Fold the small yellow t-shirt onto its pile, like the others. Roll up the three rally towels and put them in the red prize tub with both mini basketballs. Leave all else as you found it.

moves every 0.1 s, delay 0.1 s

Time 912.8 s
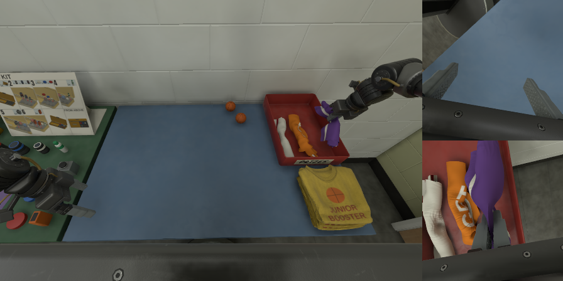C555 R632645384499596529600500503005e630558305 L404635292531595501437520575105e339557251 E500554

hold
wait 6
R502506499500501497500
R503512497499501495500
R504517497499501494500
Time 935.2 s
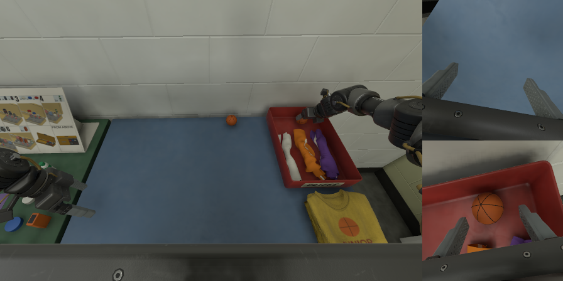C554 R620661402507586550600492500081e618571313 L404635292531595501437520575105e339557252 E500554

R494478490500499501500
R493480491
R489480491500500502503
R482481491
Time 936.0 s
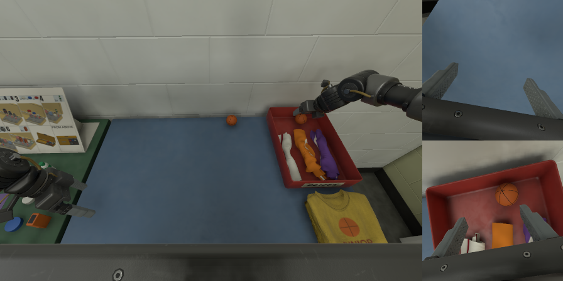C555 R604646395503586550600495502084e626561309 L405635292531595501437520575105e339557251 E500554

R458495497500500502500
R458498498499500502503e483499514
R455500498e481499515
R452500499500499501500e479499516
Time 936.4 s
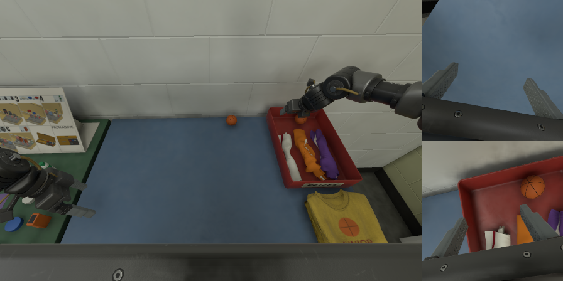C555 R587645394501587550600498502087e620561314 L404635292531595501437520575105e339557251 E500554

R451500499500499501500
R452499499
R452500498500500501500
R454501498500500501500
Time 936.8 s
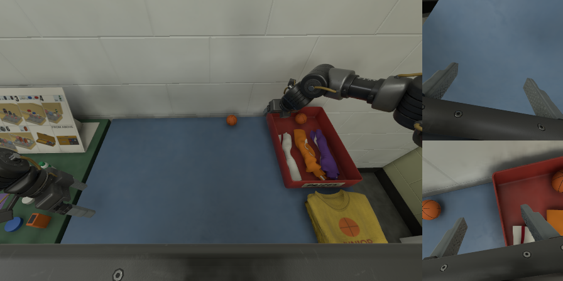C555 R567645394500587550600499502087e610562320 L404635292531595501437520575105e339557251 E500554

R458500499500500501500
R460500499e473500513
R464502499
R467503500500500500503
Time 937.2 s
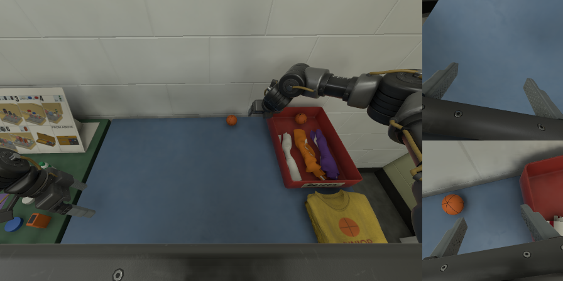C555 R551645393499587550600500502087e599563325 L405635292531595501437520575105e339557251 E500554

R469506502
R470509504
R472512505
R474514506
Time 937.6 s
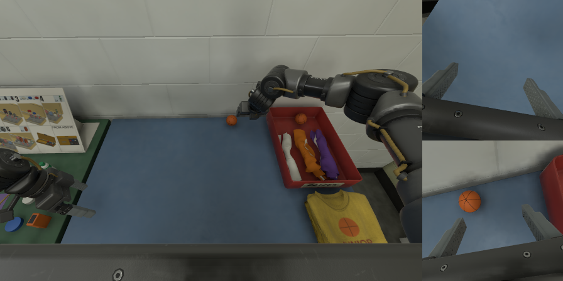C555 R539649395499587550600500502090e588567329 L405635292531595501437520575105e339557251 E500554

R475516507e472509505
R476518508e471509504
R478519509
R482518508
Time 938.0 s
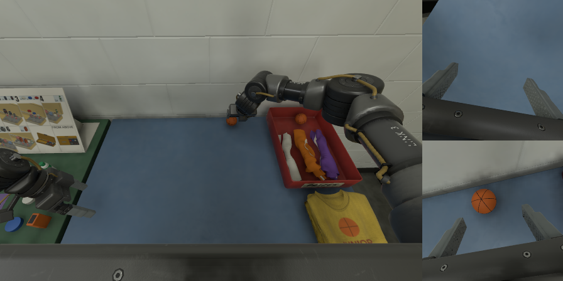C555 R529656398499587550600500502090e577571330 L405635292531595501437520575105e339557251 E500554

R489512505
hold
R500500500
hold
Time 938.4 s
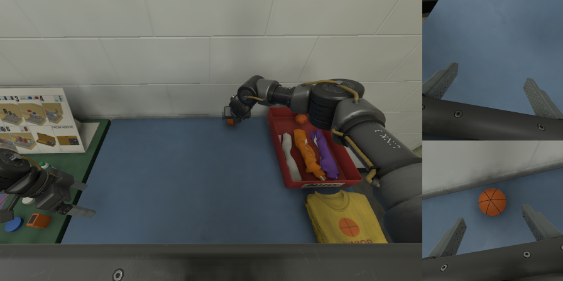C555 R526659399499587550600500502090e572574330 L405635292531595501437520575105e339557251 E500554

hold
R500506504
R500513507500500500497
R500517509
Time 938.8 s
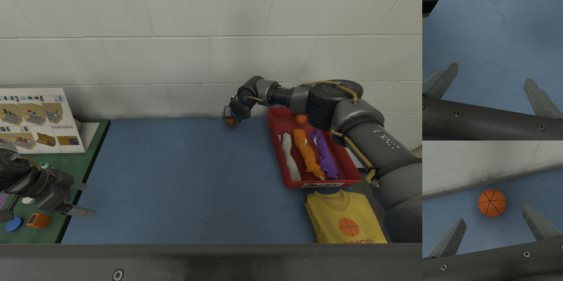C555 R526661401499587550600500502090e571575330 L405635292531595501437520575105e339557251 E500554

R499515510
R499515509
R500515509
R500516509500500500497
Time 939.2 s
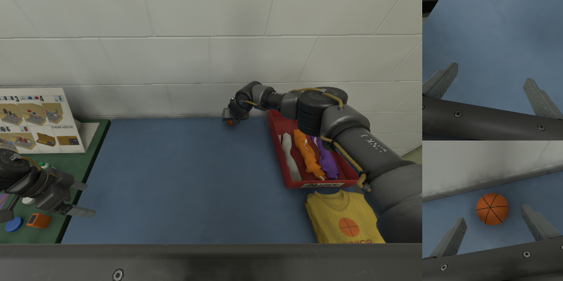C555 R526668405499587550600500502087e565580329 L405635292531595501437520575105e339557251 E500554

R500516509500500500497
R500516509
R500514508
R500509505
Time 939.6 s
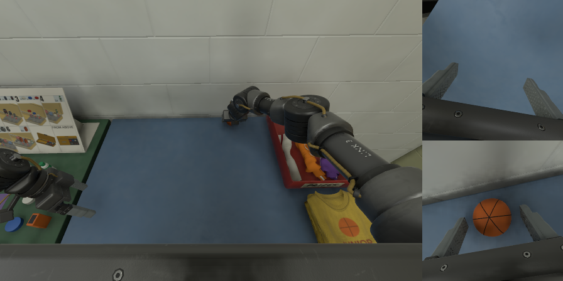C555 R526674408499587550600500502084e557585327 L405635292531595501437520575105e339557251 E500554

hold
hold
R500500500
hold
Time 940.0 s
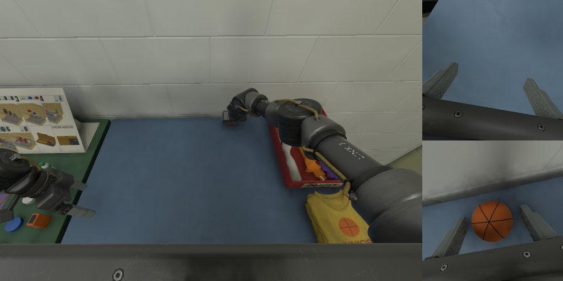C555 R526675409499587550600500502084e555585327 L405635292531595501437520575105e339557251 E500554

hold
R500500500500500500494
hold
hold
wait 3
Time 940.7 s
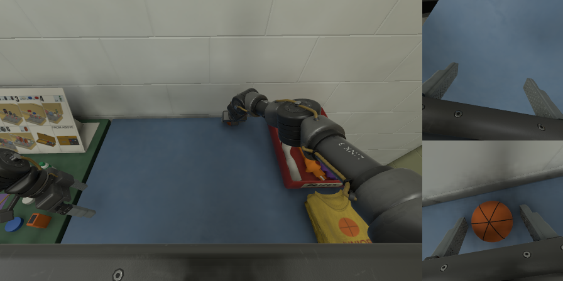C555 R526675409499587550600500502084e555586327 L405635292531595501437520575105e339557251 E500554

hold
R500499500500500500494
hold
R500500500500500500494
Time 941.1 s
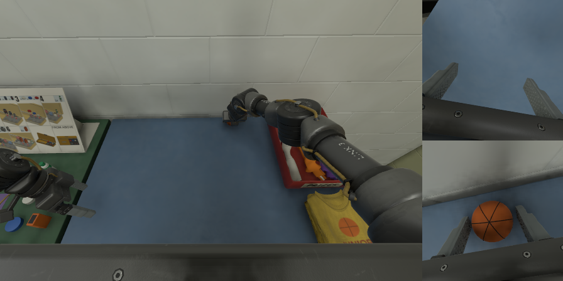C555 R526675409499587550600500502072e555585327 L405635292531595501437520575105e339557251 E500554

hold
R500500500500500500494
hold
R501500500500500500494
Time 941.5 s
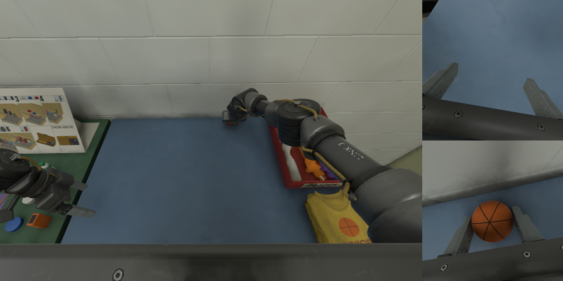C555 R526675409499587550600500502060e554585327 L405635292531595501437520575105e339557251 E500554

hold
R500500499500500500494
hold
R500500500
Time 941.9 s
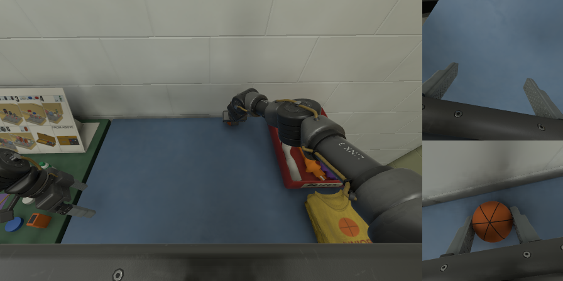C555 R526675409499587550600500502054e555585327 L405635292531595501437520575105e339557251 E500554

hold
R500500500500500500494
hold
hold
R501489495
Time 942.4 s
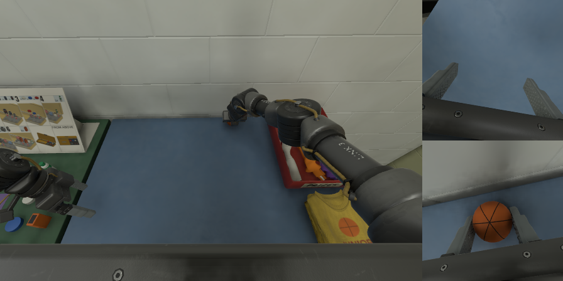C555 R526675409499587550600500502054e555585327 L405635292531595501437520575105e339557251 E500554

R502478490
R505471488e536476509
R506472487e530477507
R507473488e526480505
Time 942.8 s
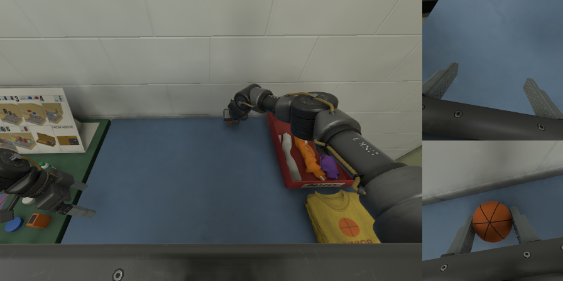C555 R527667405499587550600500502054e567578330 L404635292531595501437520575105e339557251 E500554

R507475490e524484502
R509478491e520484502
R510479492
R515481493
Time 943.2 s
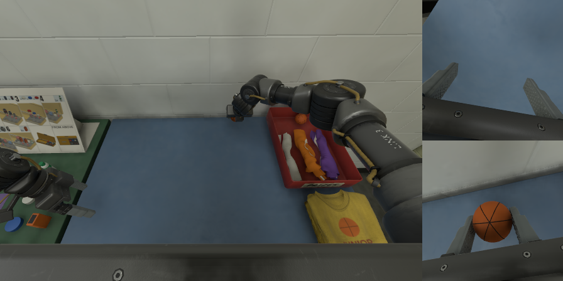C555 R530657401499587550600500502054e576571330 L405635292531595501437520575105e339557251 E500554

R521481494
R531481495
R538480495
R544483496
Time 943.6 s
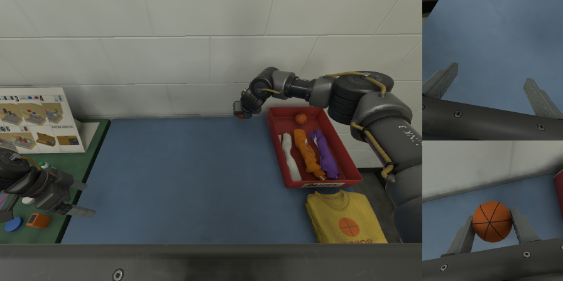C555 R540649399499587550600500502054e589566329 L405635292531595501437520575105e339557251 E500554

R547486497e541486488
R547489498e538487487
R545492499e535490486
R542497500e530496486
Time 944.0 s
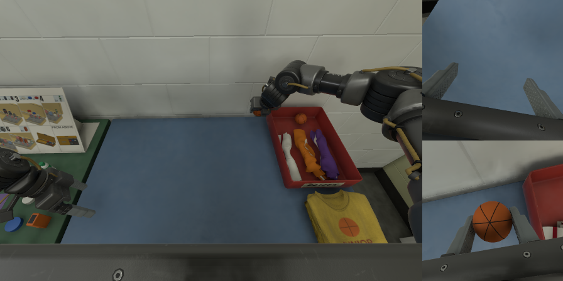C555 R558644397499587550600500502054e604562324 L404635292531595501437520575105e339557251 E500554

R540500501500500501500e527498486
R541503502
R541504502500500501500
R540505502500499501500
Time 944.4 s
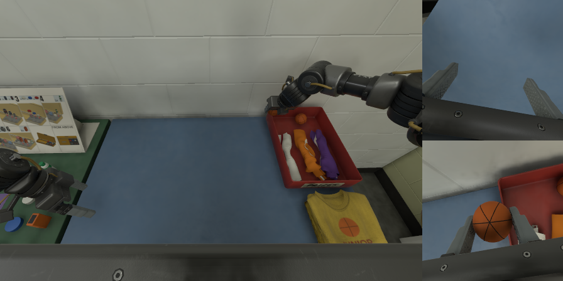C555 R574644398498587550600501503054e614562318 L405635292531595501437520575105e339557251 E500554

R537506501500499502500
R533507501
R527509502500500501500
R522515504500500501500
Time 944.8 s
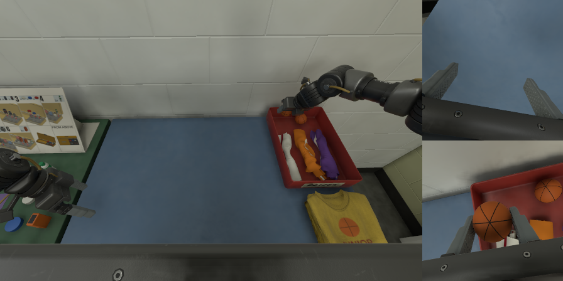C555 R588647398496587550600503504054e620564314 L404635292531595501437520575105e339557251 E500554

R518521506e499510498
R514527508500500501500e493514502
R510528509501500501500e490516504
R505526508
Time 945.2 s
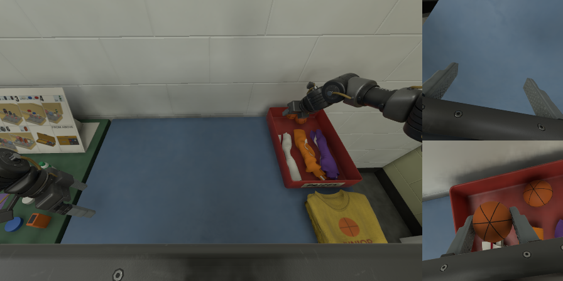C555 R595655401494587549600504504054e618569314 L404635292531595501437520575105e339557251 E500554

R502522507
R500519506500500500500
R500518506
R501517506
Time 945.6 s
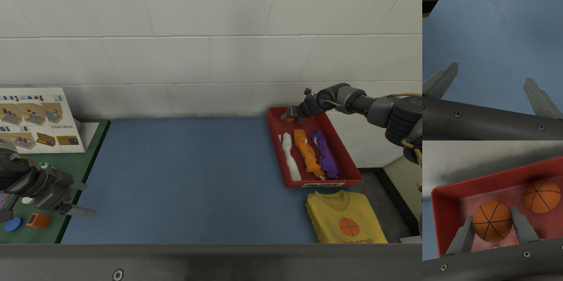C555 R596664404494587550600505504054e612575316 L404635292531595501437520575105e339557251 E500554

R501516506
R501514505
R499512505
R500510504
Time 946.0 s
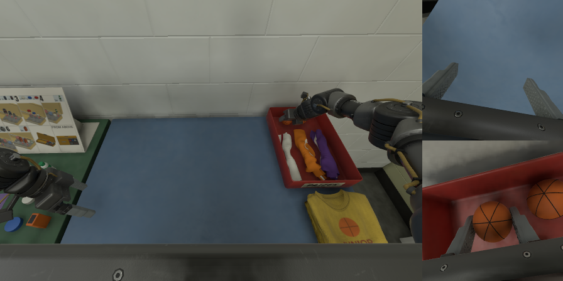C555 R596671406494587550600505504054e607580318 L404635292531595501437520575105e339557251 E500554

R500508503
R500504502
hold
R500500500
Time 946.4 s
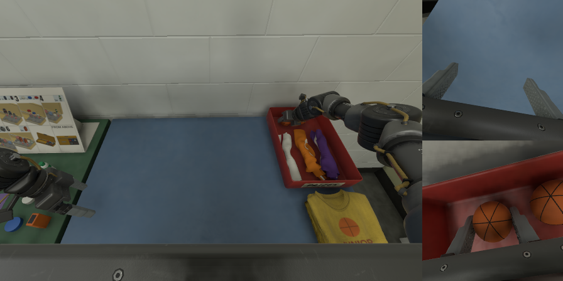C555 R596673407494587550600505504054e604582319 L405635292531595501437520575105e339557251 E500554

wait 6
R500500500500500500520
hold
R500500500
hold
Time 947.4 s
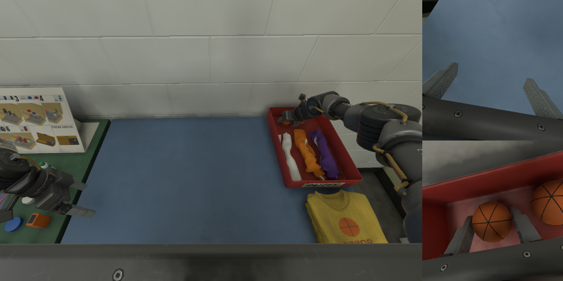C555 R596673407494587550600505504072e604582319 L405635292531595501437520575105e339557251 E500554

hold
hold
hold
hold
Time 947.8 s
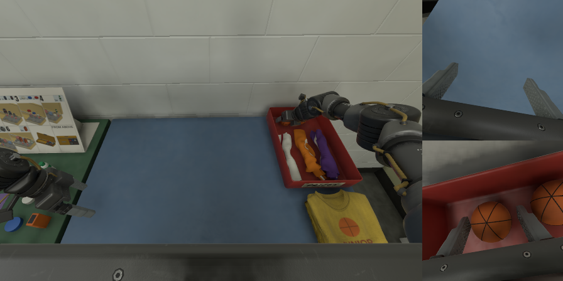C555 R596674407494587550600505504074e604582319 L404635292531595501437520575105e339557251 E500554

R500490497
R501480494500500500503
R502473492
R502474489e523477494
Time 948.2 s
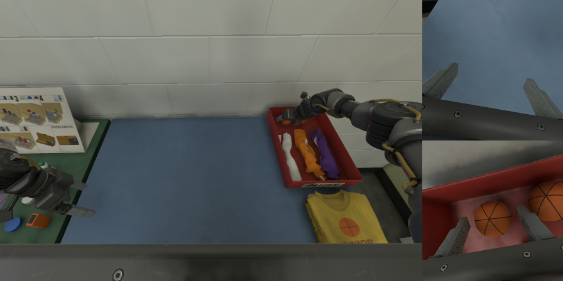C555 R597667405494586550600505504077e610577317 L405635292531595501437520575105e339557251 E500554

R502475487499500499500e521477493
R502475485499500499503
R502476483
R503476482499500500503
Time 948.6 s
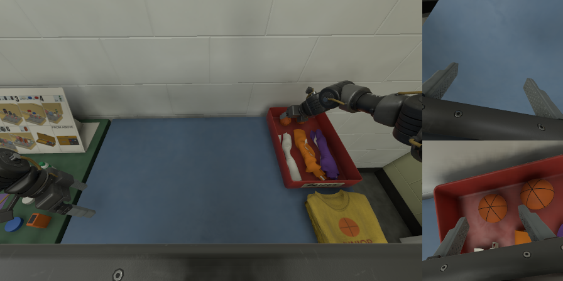C555 R597657400495587549600504504080e619569313 L405635292531595501437520575105e339557251 E500554

R504477480497500499500
R505476478496500499503
R505476473495500499500
R507475469494500499503
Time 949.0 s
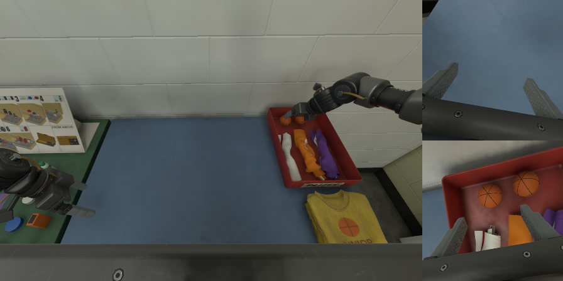C555 R599648390496589545600502503086e627562308 L405635292531595501437520575105e339557251 E500554

R508475467493500499500e517478486
R510476464491500498503e514478488
R510479462490500498500e513479488
R510481462490500499503
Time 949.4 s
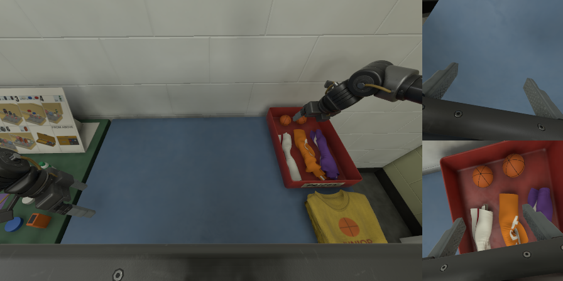C554 R602638377498593536600500503092e633553302 L404635292531595501437520575105e339557251 E500554

R509483463491501499500
R509485463491501499503
R508488465492500500500
R507490466492500500500
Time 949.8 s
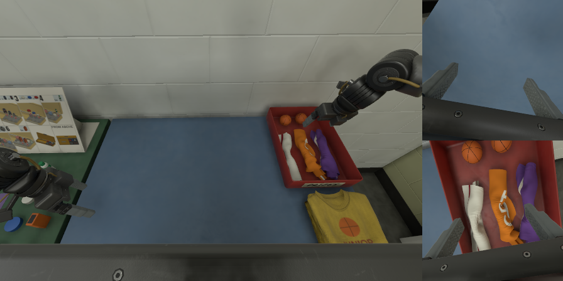C555 R606632362499597525600500503098e638549296 L404634292531595501437520575105e339557251 E500554

R507491466493500500500
R506491467493500500505e509490486
R507492467493500500500e509488486
R507492467493500500500e507484487
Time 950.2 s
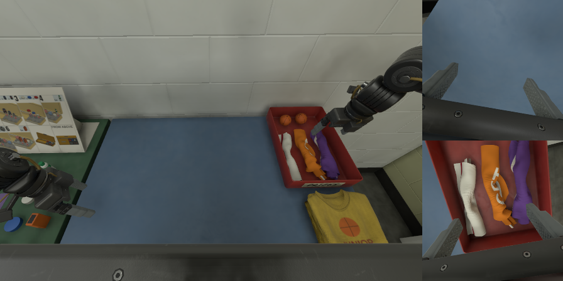C555 R609628349500599517600500503103e643546290 L404635292531595501437520575105e339557251 E500554

R506493466493500500500e507484486
R506495466493500500505e507485485
R505494467493500500500e507490486
R506495467493500500500e506489486
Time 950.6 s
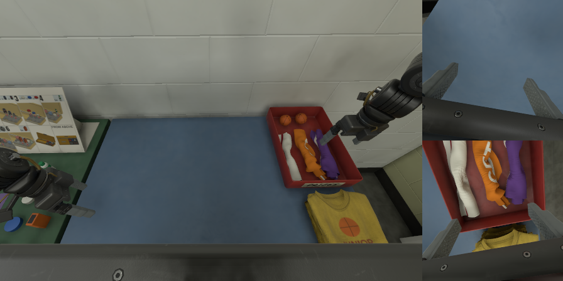C555 R611626335500600508600500503108e646540284 L404634292531595501437520575105e339557251 E500554

R506497467494500500500
R505499469494500500500
R503499480
hold
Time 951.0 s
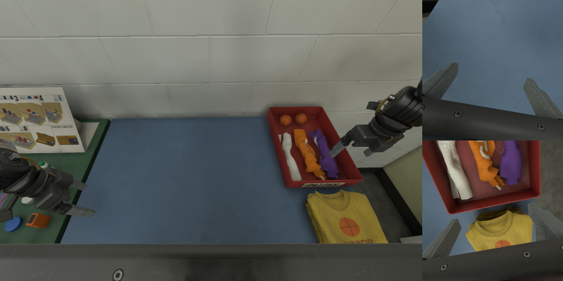C554 R613625324500600501600500503108e648539278 L404634292531595501437520575105e339557252 E500554

hold
hold
R500500500
hold
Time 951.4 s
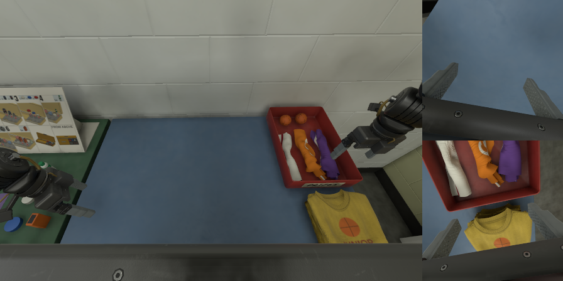C555 R613625324500600500600500503108e648539278 L405634292531595501437520575105e339557251 E500554

hold
hold
hold
hold
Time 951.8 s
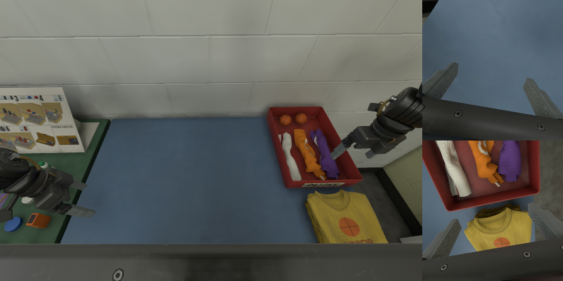C555 R613625324500600500600500503108e648539278 L404634292531595501437520575105e339557251 E500554

hold
hold
hold
hold
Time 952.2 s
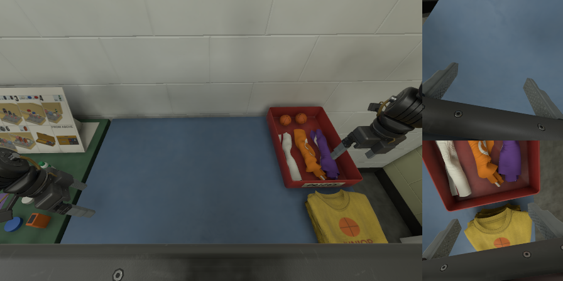C555 R613625324500600500600500503108e648539278 L404634292531595501437520575105e339557251 E500554

hold
hold
hold
hold
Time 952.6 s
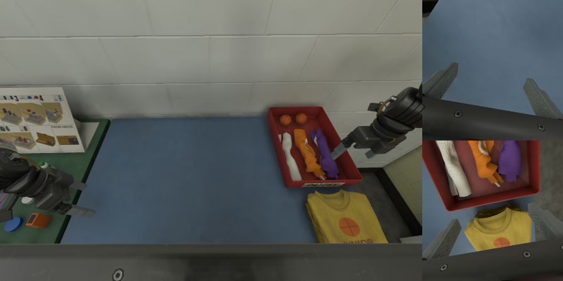C555 R613625324500600500600500503108e648539278 L404634292531595501437520575105e339557251 E500554

done
